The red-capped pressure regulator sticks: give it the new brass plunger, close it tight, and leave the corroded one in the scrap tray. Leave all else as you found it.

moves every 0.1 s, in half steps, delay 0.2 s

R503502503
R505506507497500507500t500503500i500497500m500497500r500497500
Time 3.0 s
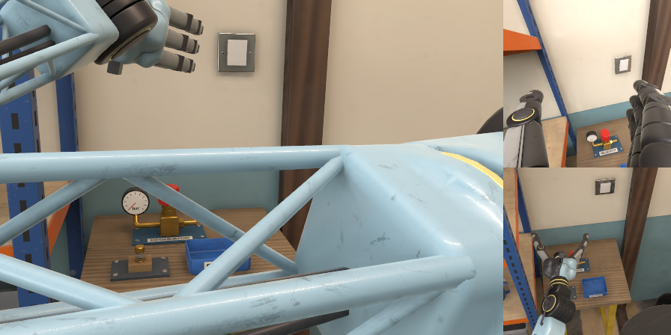C514 R452495445487507599597521511152t500408676i530590678m500590678r470590678e446517269

R508510509492500519500t500507500i500493500m500493500r500493500
R512514510487500533500t500510500i500490500m500490500r500490500
R516520513482502545500t500510499i500490499m500490499r500490499
R517522517476504552500t500509499i500490499m500490499r500490499e529388480
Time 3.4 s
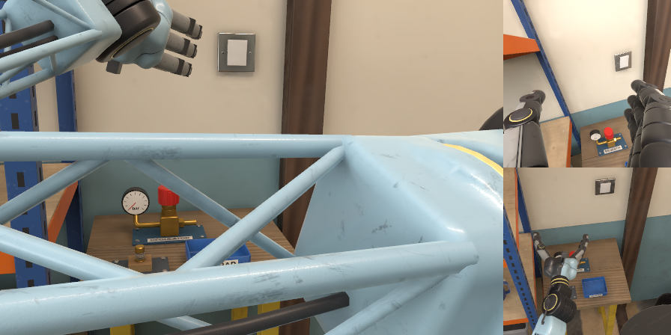C514 R453496446487509599595530510148t500413677i530584679m500584679r470584679e447514269

R519524518475506557500t500507500i500490500m500490500r500490500e534380486
R519524518475506557500t500506500i500490500m500490500r500490500
R519524518473508556500t500507500i500490500m500490500r500490500
R519524518473510553500t500507500i500489500m500489500r500489500
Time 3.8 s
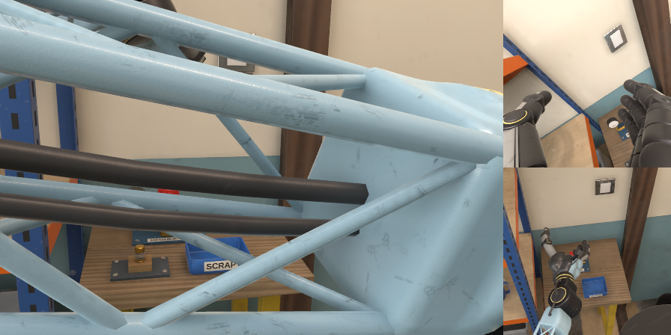C514 R456500448484519597577564500124t500424676i530571678m500571678r470571678e449495271

R517522517473512553500t500508499i500489500m500489500r500489500
R516524515475512554500t500508499i500489500m500489500r500489500
R515524517475514554500t500509500i500489500m500489500r500489500
R513526518473516556500t500509500i500489500m500489500r500489500
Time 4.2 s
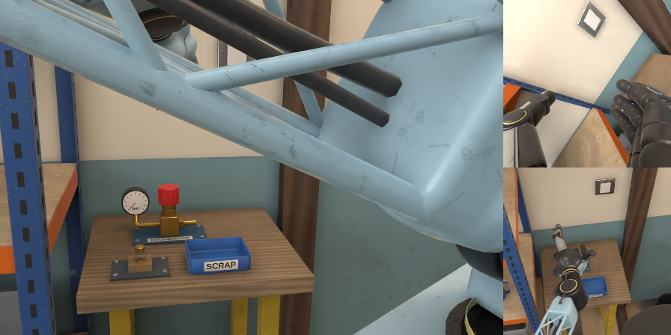C514 R459505451481530594546587481102t500432676i530558678m500558678r470558678e456469276

R513524518472516557500t500510500i500489500m500489500r500489500
R515526520471518561500t500511500i500489500m500489500r500489500
R512528520470522566500t500510500i500495500m500495500r500495500
R511530522469526570500t500510500i500495500m500495500r500495500
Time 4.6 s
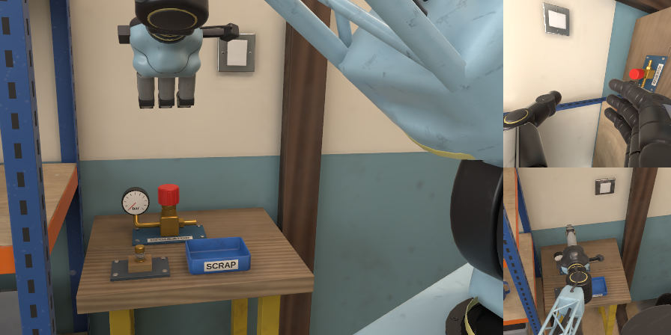C514 R462510455477540589499591459075t500444676i530542678m500542678r470542678e470440290

R511532522468528575500t500511500e579414558
R510534523466530578500t500502500i500499500m500499500r500499500e581420565
R510532523463532578500t500509499i500494499m500494499r500494499e578432565
R507530523464532574500t500502500i500499500m500499500r500499500e572444563
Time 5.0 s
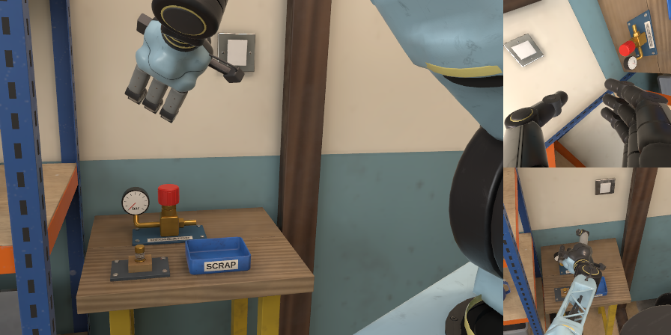C514 R463515458472545585452570447061t500454676i530538678m500538678r470538678e481426302

R505530522466530571500t500505500e570452563
R505528519468528562500t500507499i500498500m500498500r500498500
R506526518470524553500t500501500i500501500m500501500r500501500
R504522514472522547500t500501500
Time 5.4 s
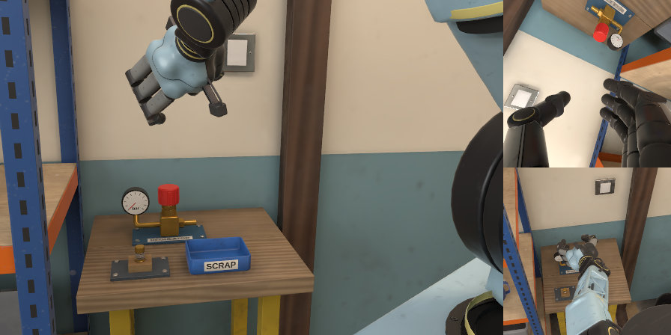C514 R464522463466550580413515453054t500459676i530536678m500536678r470536678e501411325

R506522515474522546500
R506522515474524546500
R505522517472526544500
R503520515471526543500
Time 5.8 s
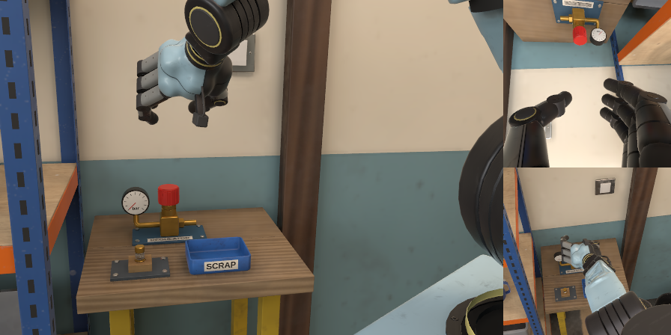C514 R464525464462552576408481467054t500460676i530537678m500537678r470537678e509407334

R504518514471526546500
R506518515471528546500
R504518514468530546500
R502518514465532546500
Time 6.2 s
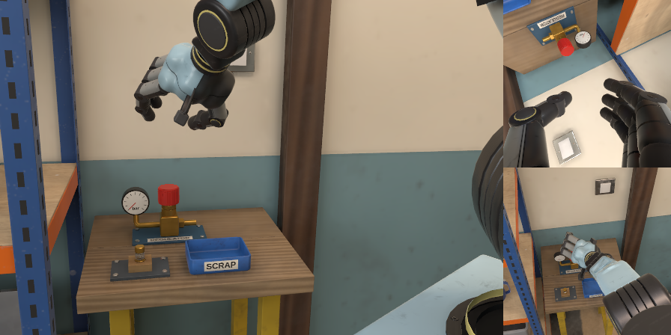C514 R465529467459555573415448492054t500460676i530537678m500537678r470537678e517406343

R506518512464536548500
R506516512463538550500
R503514512463540550500
R503512512462540547500
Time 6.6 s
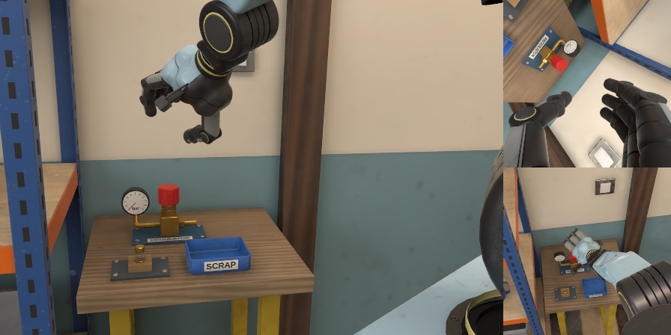C514 R465532469458559569444423531054t500460676i530537678m500537678r470537678e524405353

R501514511465538544500
R502512510465538541500
R501512511467536535500
R503510512469534529500
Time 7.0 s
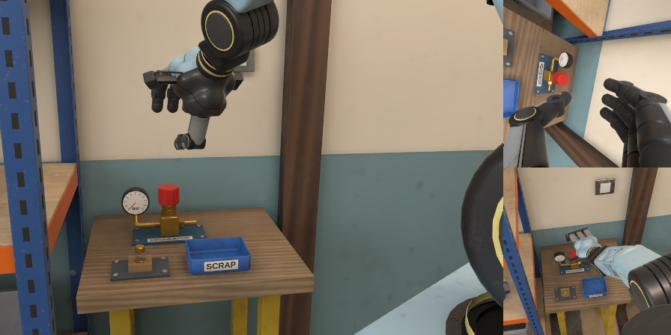C514 R465534470458562566477422559054t500460676i530537678m500537678r470537678e528405357

R502510510470532527500
R502508510470532527500
R503510512466538526500
R500512513459544529500
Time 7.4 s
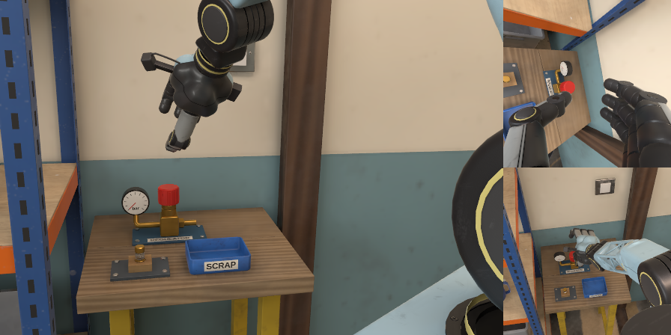C514 R464536471460568562510437577054t500460676i530537678m500537678r470537678e534405362

R497514513455550531500
R497516516448564533500
R492516517442574531500e461510510
R489514514443576526500
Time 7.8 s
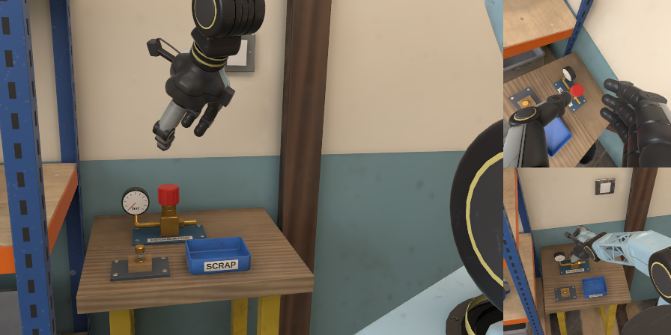C514 R464539473466578552555472579054t500460676i530537678m500537678r470537678e539407370

R493516515450576521500
R493516515453578516500
R490516515456580513500
R492514517457582509500
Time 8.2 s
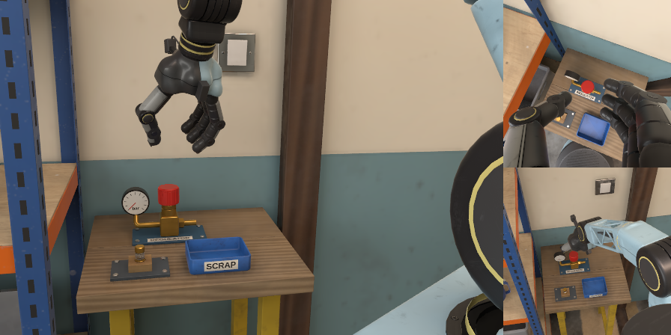C514 R462541475474589538588506547054t500460676i530537678m500537678r470537678e533410374

R495516516461582504500
R495516516463582501500
R492518517467582499500e429538518
R493516518468584495500e430542521
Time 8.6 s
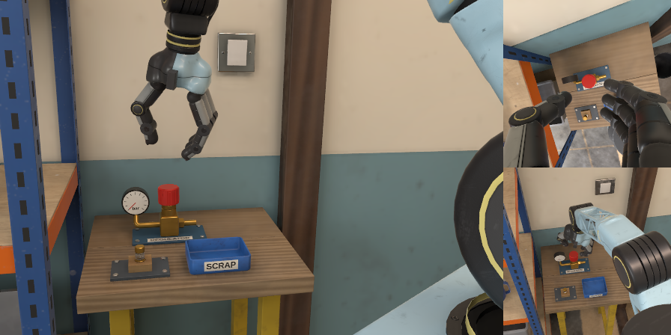C514 R461544477486597521598517486054t500460676i530537678m500537678r470537678e520415378

R495522519472578493500e431546522
R491534518479566491500e434550521
R493546518486546492500
R492552517493524497500
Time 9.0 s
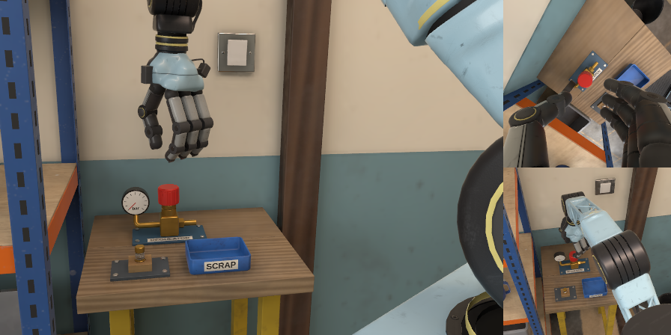C514 R459547480496600505574506433054t500460676i530537678m500537678r470537678e507425385

R494550513
R496542512500502500500
R498528509
R498518506
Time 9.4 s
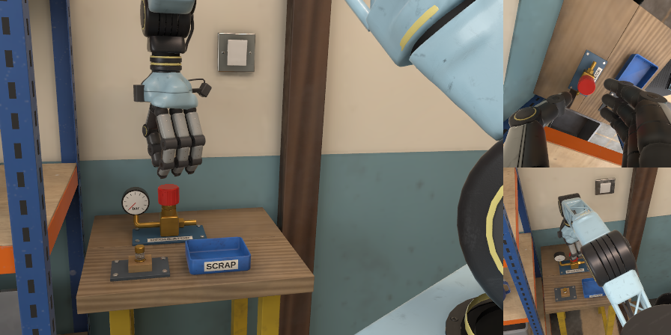C514 R457557482500600500562500422054t500460676i530537678m500537678r470537678e500433391

R499510504
R500506503
hold
hold
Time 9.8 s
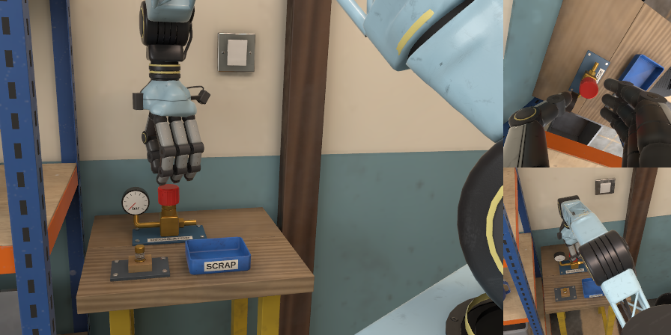C514 R457560483500600500562500421054t500460676i530537678m500537678r470537678e499436393

hold
hold
hold
R502504504
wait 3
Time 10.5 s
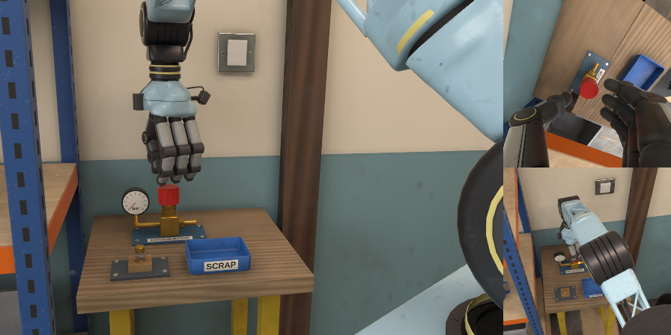C514 R457560484500600500562500421054t500460676i530537678m500537678r470537678e499436393

R502514501
R503524503
R504536501
R504540501
R504538501
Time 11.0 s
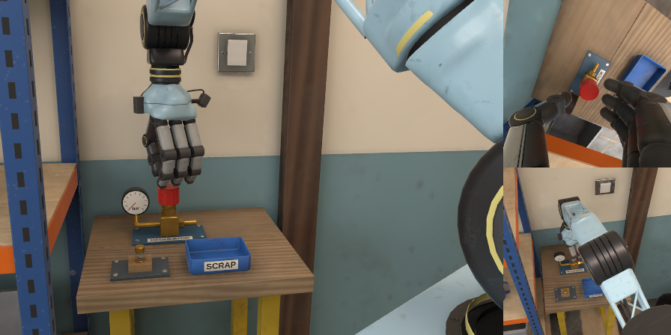C514 R457562484500600500562500421054t500460676i530537678m500537678r470537678e498437394

R503528503
R503516503
R503510503
hold
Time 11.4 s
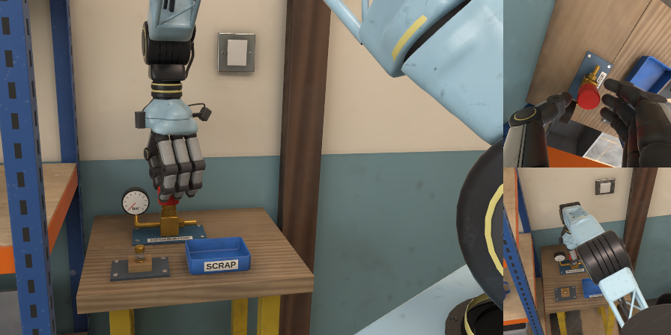C514 R457569484500600500562500421054t500460676i530537678m500537678r470537678e497439395

hold
hold
R500504503t500511501i500492502m500490501r500492502
hold
Rt500509500i500491501m500490500r500491501
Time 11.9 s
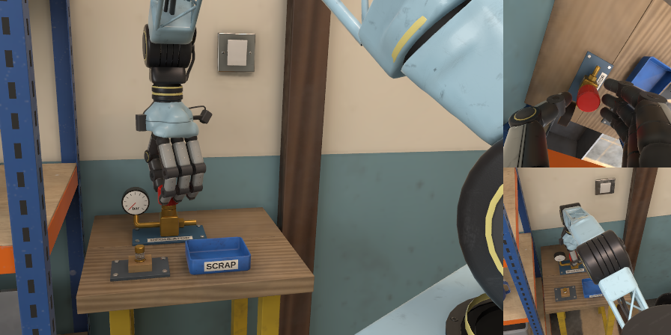C514 R458570484500600500562500421053t500461676i530537678m500537678r470537678e497440396

Ri500489499m500488499r500489499
Ri500488499m500488499r500488499
Rt500503499i500490499m500488498r500490499
Rt500505499
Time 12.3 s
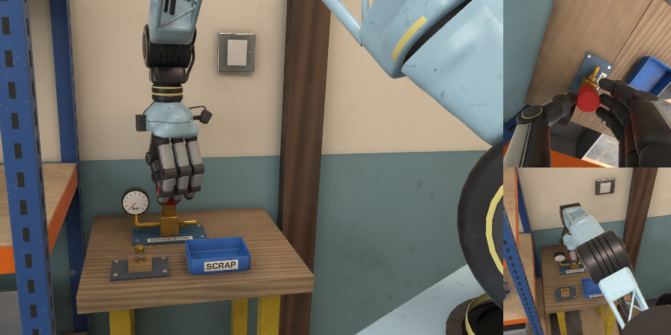C514 R458570484500600500562500421038t500470676i530525679m500531680r470525679e497440396

Rt500506498
Rt500507498
Rt500508498
Rt500509498
hold
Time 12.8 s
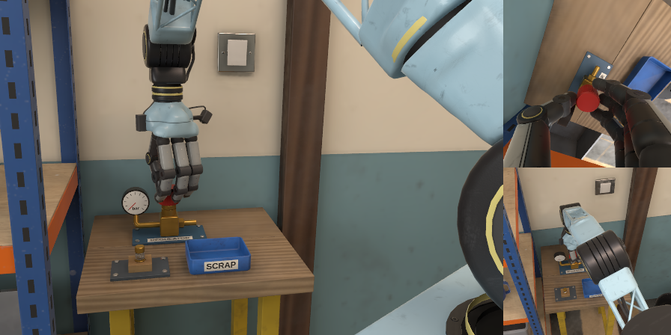C514 R458570484500600500562500421036t500471676i530517678m500531680r470517678e497440396

R500504503500492500500
R500504503500460500500
R500504503500424500500
R502504501500406503500t500500499
R502504501500402503500
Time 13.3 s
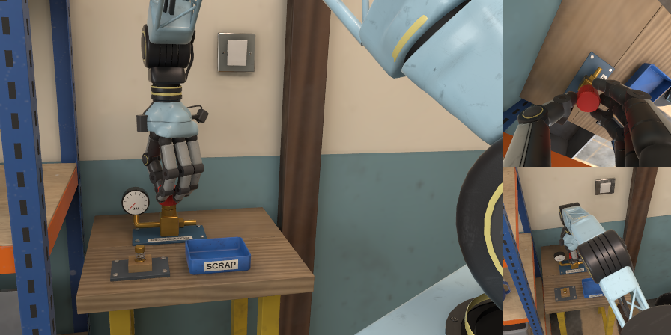C514 R457570484501600500575499434036t500471676i530517678m500531680r470517678e498440397

R502502501502402501500e529486508
R500502503500402500500t500503499
R500502503499402502500t500506499
R500504503499402502500t500509499
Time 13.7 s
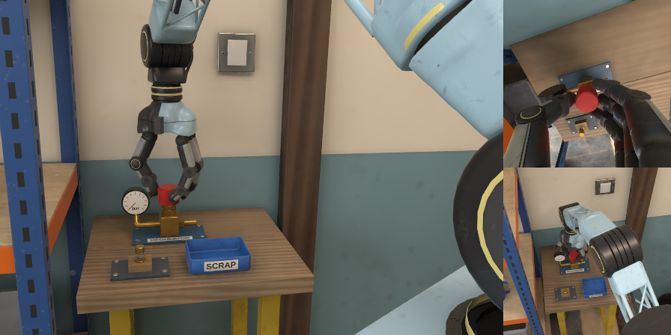C514 R458570483501600500600499507037t500468676i530517678m500529680r470517678e507438402

R500504503499402502500
R500504503499402502500
R503504503499402502500t500503499
R503504503500402500500t500505498e527498511
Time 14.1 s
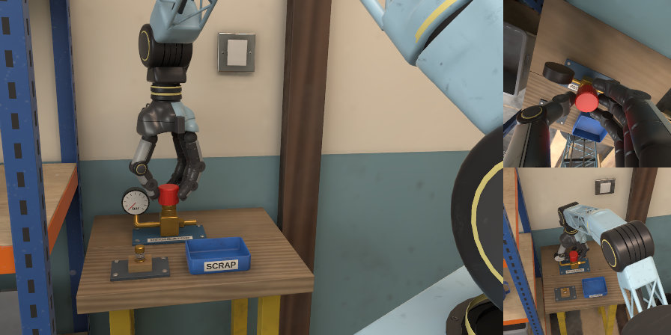C514 R457570483500600500577500564036t500469677i530517678m500529680r470517678e512438405

R503504503500402500500t500507498
R503504503499402502500t500511497
R503504503499402502500t500514496
R503504503500402500500t500516495
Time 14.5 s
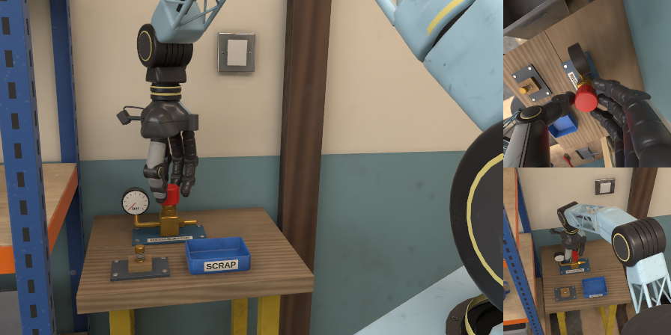C514 R457570483500600500517500599037t500468676i530517678m500528680r470517678e520438409

R503504505500402500500
R503504505500402500500
R503504505499402502500e525510517
R502504507499402502500t500504500
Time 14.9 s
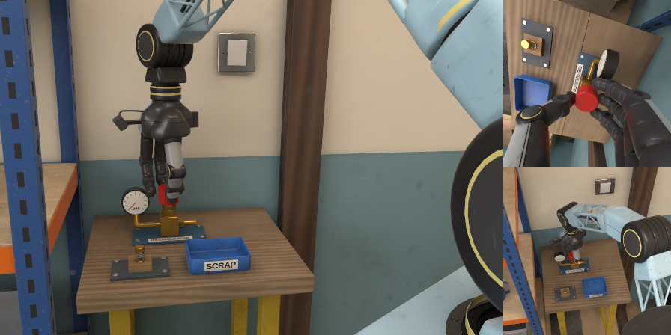C514 R457570483500600501449500586036t500469676i530517678m500528680r470517678e527440413

R502502507500404500500t500505500
R502504507500404500500t500507500
R502504504498402499500t500511498e519516518
R503504505498402499500t500513497
